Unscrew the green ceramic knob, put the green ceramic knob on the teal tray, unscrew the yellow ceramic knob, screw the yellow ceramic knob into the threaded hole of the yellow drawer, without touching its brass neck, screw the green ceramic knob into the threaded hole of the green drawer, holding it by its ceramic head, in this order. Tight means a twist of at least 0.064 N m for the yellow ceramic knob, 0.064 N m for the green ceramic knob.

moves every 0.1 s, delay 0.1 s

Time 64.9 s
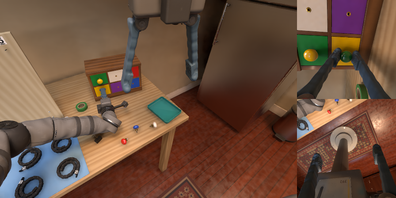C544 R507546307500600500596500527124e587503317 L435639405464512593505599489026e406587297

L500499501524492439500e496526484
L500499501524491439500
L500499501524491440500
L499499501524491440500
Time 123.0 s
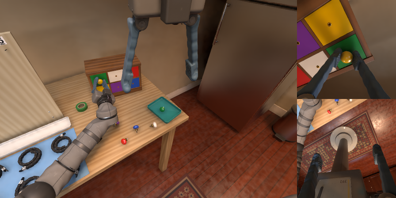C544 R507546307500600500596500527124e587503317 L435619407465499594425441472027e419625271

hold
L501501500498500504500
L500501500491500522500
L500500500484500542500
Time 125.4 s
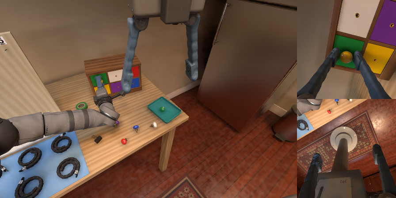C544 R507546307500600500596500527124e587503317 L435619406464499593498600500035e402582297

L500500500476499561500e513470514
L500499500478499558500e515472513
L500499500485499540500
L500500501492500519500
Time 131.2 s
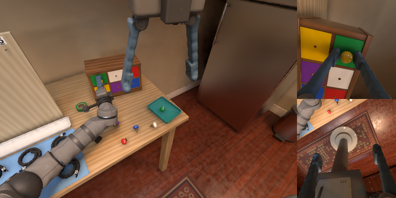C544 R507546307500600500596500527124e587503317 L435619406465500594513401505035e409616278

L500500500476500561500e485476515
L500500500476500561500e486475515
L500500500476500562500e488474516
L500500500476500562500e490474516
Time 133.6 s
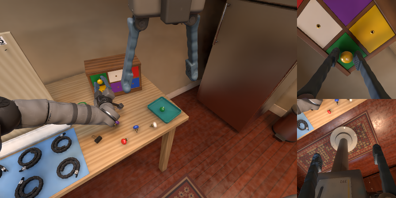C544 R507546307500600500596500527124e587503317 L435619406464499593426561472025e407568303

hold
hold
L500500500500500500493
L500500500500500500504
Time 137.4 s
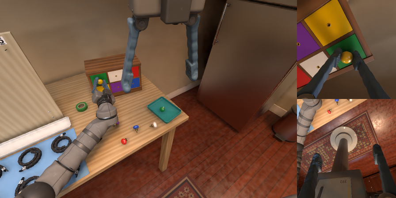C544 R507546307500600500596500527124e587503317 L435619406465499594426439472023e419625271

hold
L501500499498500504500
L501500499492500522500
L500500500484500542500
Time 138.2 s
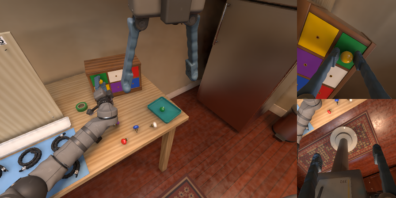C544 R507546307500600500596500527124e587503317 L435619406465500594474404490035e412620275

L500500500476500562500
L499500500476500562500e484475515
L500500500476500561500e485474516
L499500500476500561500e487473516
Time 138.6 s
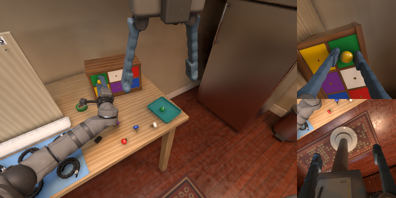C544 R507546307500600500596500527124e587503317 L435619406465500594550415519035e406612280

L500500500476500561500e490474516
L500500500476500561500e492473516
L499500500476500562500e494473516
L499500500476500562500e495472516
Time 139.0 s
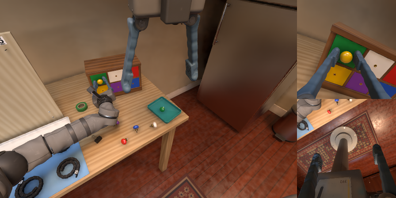C544 R507546307500600500596500527124e587503317 L435619406464501593592482535035e402602286

L500500500476500561500e497472516
L500500500476500561500e499472516
L500500500476500561500e501472516
L500500500476500561500e503471516
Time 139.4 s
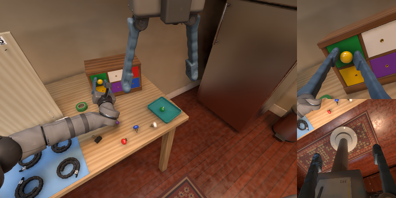C544 R507546307500600500596500527124e587503317 L435619406464500593568568526035e400590293

L500500500476500561500e505471516
L500500500476500562500e507470515
L500500500476500562500e509470515
L500499501476499561500e511470515
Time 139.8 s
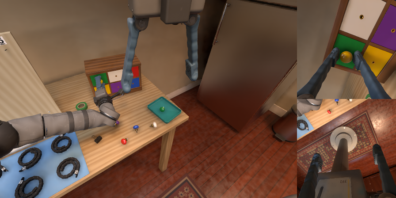C544 R507546307500600500596500527124e587503317 L435619406464499593508600504035e401582297

L500499500476499561500e513470514
L500500500478499558500e514471513
L500500500484500540500e510480509
hold
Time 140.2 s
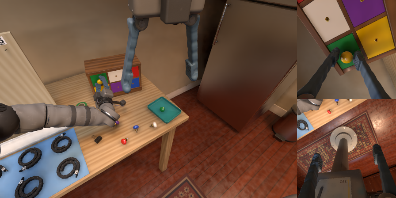C544 R507546307500600500596500527124e587503317 L435619406465499593437574477035e406571302

hold
L500500500499499500484
L500500500
L500500500500500500500
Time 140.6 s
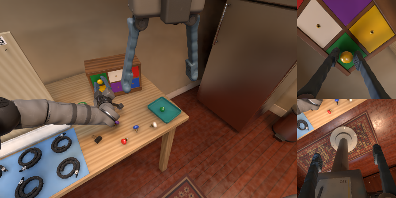C544 R507546307500600500596500527124e587503317 L435619406464499593426561472035e407568303

hold
hold
hold
hold
L500500500500500500493
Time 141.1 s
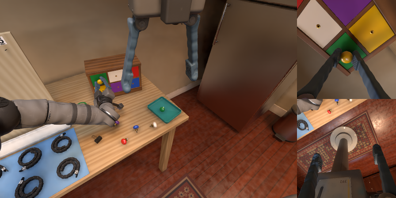C544 R507546307500600500596500527124e587503317 L435619406464500593426561472024e407568303

L500500500500500500504
hold
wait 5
L500500501509500478500
L500500501517500457500
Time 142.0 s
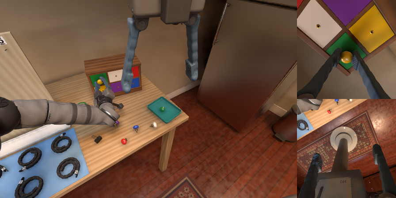C544 R507546307500600500596500527124e587503317 L435619406464500593430566473024e406570303

L500500501522500443500
L500500501523500440500
L500500501524500439500e491528487
L500500501524500438500e494527487
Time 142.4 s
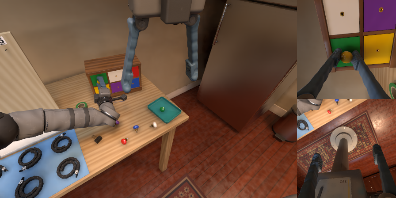C544 R507546307500600500596500526124e587503317 L435619406464500593495600498024e402580298

L500500501524500439500
L500500501524500439500
L500500501524500439500
L500500501523500439500
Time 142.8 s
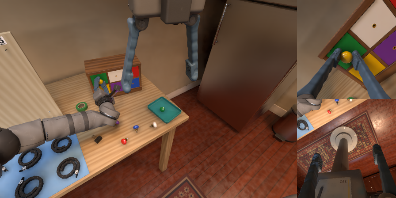C544 R507546307500600500596500527124e587503317 L435619406464500593558578522024e401588294

L500500501523500439500e502526486
L500500501523500438500e504525486
L500500501524500438500e506525486
L500500501524500439500e508526485
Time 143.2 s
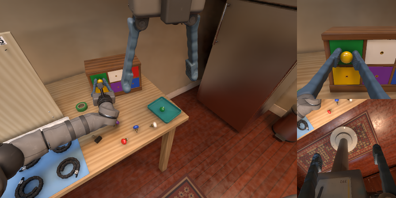C544 R507546307500600500596500527124e587503317 L435619406465501594593497535024e401601287

L500500501523500439500e510526486
L500500501523500439500e511526485
L500500501523500438500e513525486
L500500501523499438500e515524486
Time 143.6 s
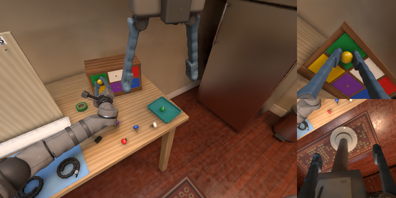C544 R507546307500600500596500527124e587503317 L435619406465500594561424523024e404610281

L500500501523499439500e517523486
L500500501523500439500e518523486
L500500501523500439500e520522486
L500500501523500438500e522521486
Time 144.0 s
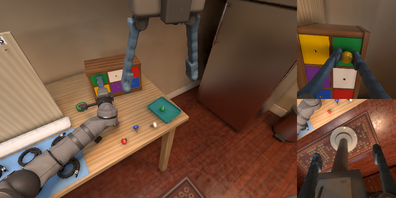C544 R507546307500600500596500527124e587503317 L435619406465500594489401496024e411619276

L500500501523500438500e524520487
L500500501522500442500e524517488
L500500501515500459500e517512492
L500500501508500478511e509505497
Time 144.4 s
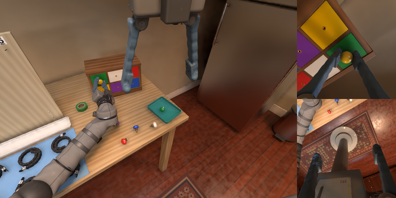C544 R507546307500600500596500527124e587503317 L435619406465499594432431474024e417624272

hold
hold
hold
L501501500498500504500
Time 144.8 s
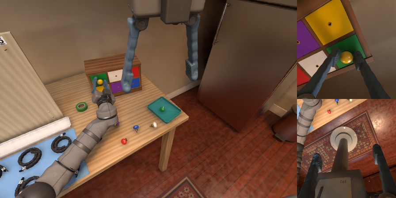C544 R507546307500600500596500527124e587503317 L435619406465499594425441472035e419625271

L500500499491500522500
L500500499484500542500
L500500500479500556500e477482512
L500501500477500561500e477479515
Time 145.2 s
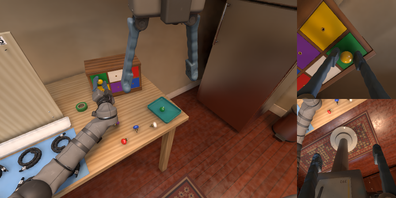C544 R507546307500600500596500527124e587503317 L435619406465500594456412484035e415622273

L499501500476500562500e478478515
L499501500476500561500e480477515
L500500500476500561500e483476515
L500500500476500561500e485476516
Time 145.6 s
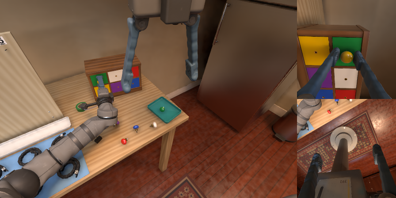C544 R507546307500600500596500527124e587503317 L435619406465500594522403508035e409616278

L500500500476500562500e487475516
L500500500476500562500e488474516
L500500500476500562500e490474516
L499500500476500561500e492474516
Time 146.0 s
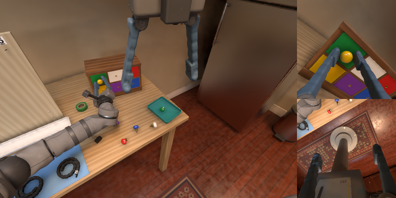C544 R507546307500600500596500527124e587503317 L435619406465500594587462533035e402605285

L499500500476500561500e494473516
L500500500477500561500e495473516
L500500500476500561500e497472516
L500500500476500561500e499472516
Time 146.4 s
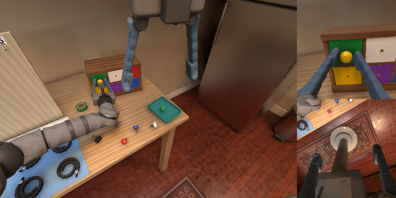C544 R507546307500600500596500527124e587503317 L435619406464500593584543532035e400595290

L500499500476500561500e501471516
L501500500476500562500e503471516
L500500500476499562500e505471515
L499500500476499562500e506471515
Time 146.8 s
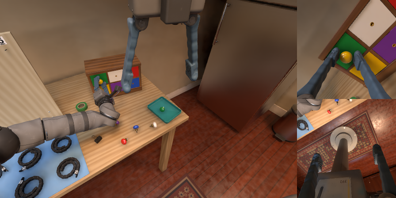C544 R507546307500600500596500527124e587503317 L435619406464499593527596511035e401585296

L500499500476500561500e508470515
L500499501476500561500e510469515
L500500500476500561500e512469514
L500500500478499558500e514471513
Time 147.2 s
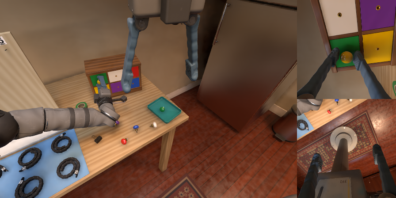C544 R507546307500600500596500527124e587503317 L435619406465499594452586483035e404574301

L500500500484499540500
hold
hold
L500500500499500500484
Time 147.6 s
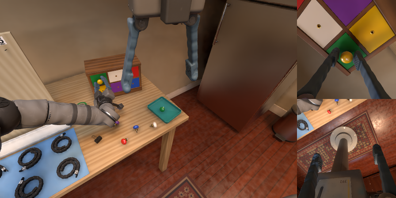C544 R507546307500600500596500527124e587503317 L435619406464499593426561472035e407568303

hold
hold
hold
hold
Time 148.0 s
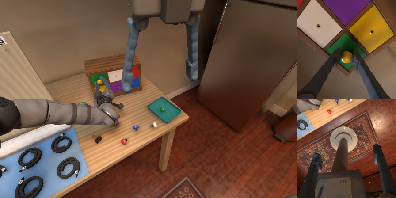C544 R507546307500600500596500527124e587503317 L435619406465500593426561472024e407568303

hold
L500500500501500500493
L500500500501500500504
hold
L500500500500500500500
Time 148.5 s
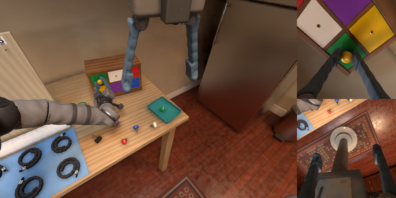C544 R507546307500600500596500527124e587503317 L435619406464499593426561472024e407569303

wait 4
L500500501508500479500
L500500501516500457500
L500500501522500442500
L500500501523500439500
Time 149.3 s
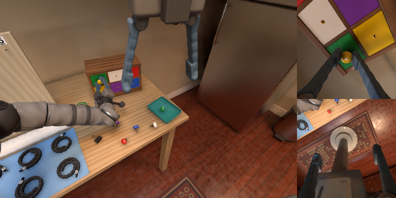C544 R507546307500600500596500527124e587503317 L435619406464499593442578478024e405572302

L500500501524500439500
L500500501524500439500e493528486
L500500501524500439500e495527487
L500500501523500439500e497527486
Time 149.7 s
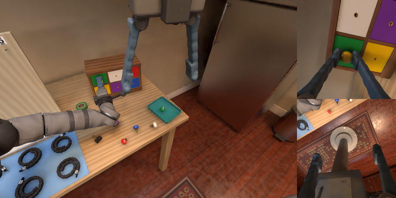C544 R507546307500600500596500526124e587503317 L435619406464500593524597509024e401585295

L500500501523500439500e499528485
L500500501523500439500e500528485
L500500501524500438500e502528485
L500500501524500438500e504528485
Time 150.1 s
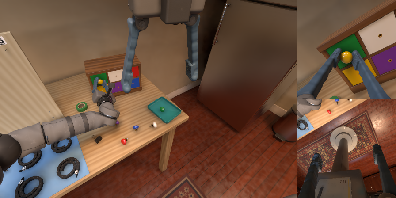C544 R507546307500600500596500527124e587503317 L435619406464501593577556529024e400593291

L500500501524500439500e506527485
L500500501523500439500e508527485
L500500501523500439500e510526485
L500500501523500438500e511525485
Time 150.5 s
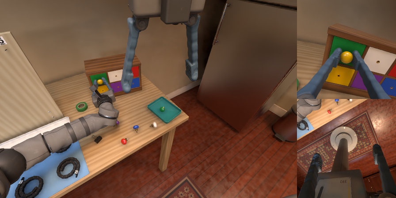C544 R507546307500600500596500527124e587503317 L435619406465500594591476534024e402603285

L500500501523500438500e513525486
L500500501523500439500e515524486
L500500501523499439500e517524486
L500500501523499439500e519523486
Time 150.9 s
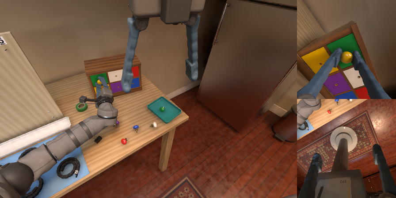C544 R507546307500600500596500527124e587503317 L435619406465500594545412517024e406612280

L500500501523500438500e520522486
L500500501523500438500e522521486
L500500501523500439500e523520487
L500500501522500442500e524517488
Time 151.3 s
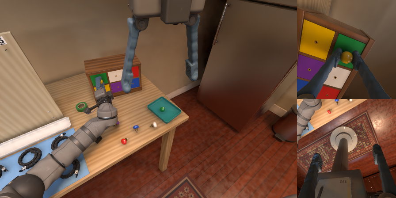C544 R507546307500600500596500527124e587503317 L435619406465500594470405489024e413621274

L500500501515500459500
L500500501508500478511
hold
hold
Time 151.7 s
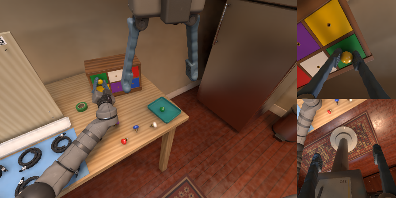C544 R507546307500600500596500527124e587503317 L435619406465499594425440472024e419626271

hold
L501500500498500503500
L501500500491500521500
L500500500484500542500
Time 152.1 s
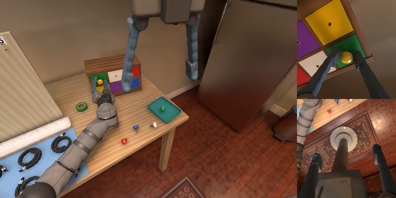C544 R507546307500600500596500527124e587503317 L435619406465500594426438473035e419625272

L499500499479500556500e476482512
L500501499477500561500e475479514
L500500500476500562500e477477515
L500501500476500562500e480477515
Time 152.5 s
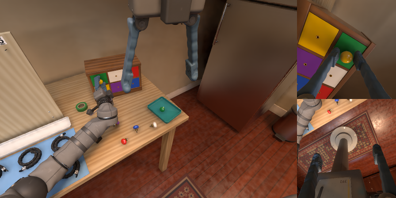C544 R507546307500600500596500527124e587503317 L435619406465500594474404490035e412620275

L500500500476500561500e482476515
L499500500476500561500e484476515
L500500500476500561500e486475516
L499501500476500562500e488474516
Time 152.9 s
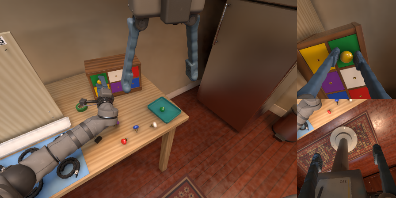C544 R507546307500600500596500527124e587503317 L435619406465500594549415519035e406612280

L500500500476500562500e490474516
L499500500476500561500e492474516
L500500500476500561500e494473516
L500500500476500561500e496473516
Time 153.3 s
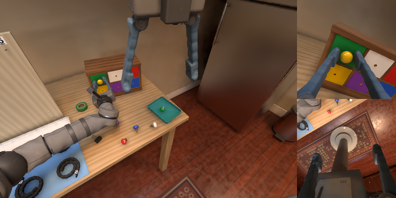C544 R507546307500600500596500527124e587503317 L435619406465500593592482535035e402602286

L500500500476500562500e498472516
L500500500476500562500e499472516
L500499500476500561500e501471516
L500499500476500561500e503471516
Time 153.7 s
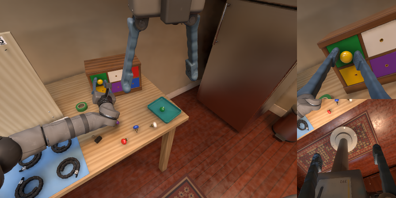C544 R507546307500600500596500527124e587503317 L435619406464500593568569526035e400590293

L500500500476500561500e504471515
L500500500476500561500e506471515
L500500501476499561500e509470515
L500500501476499561500e511469515
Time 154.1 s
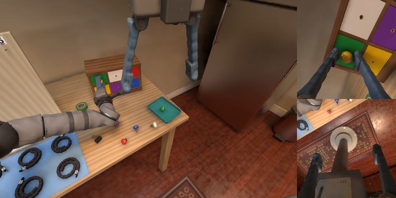C544 R507546307500600500596500527124e587503317 L435619406464500593508600504035e401582297

L500500500476500562500e513469514
L499500500478500558500e513471513
L499499500485500540500
L500499500492499519500
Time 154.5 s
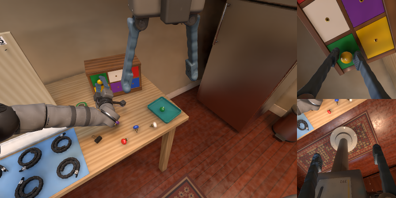C544 R507546307500600500596500527124e587503317 L435619406465498594432569476035e407569303

L500500500
L500500500499499500484
hold
hold
